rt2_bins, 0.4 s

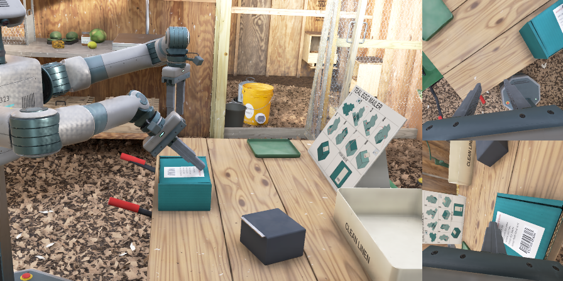R 703 80 953, 65 35 -67, -59 -32 -74, 0. L 502 339 1011, 0 -1 -100, 0 -100 1, 64. Base. Camera 1197 -1180 1510, -33 88 -33, 93 36 5

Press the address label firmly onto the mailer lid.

0 128 128 122 128 128 128 255 128 128 128 128 128 128 128 128 128 128
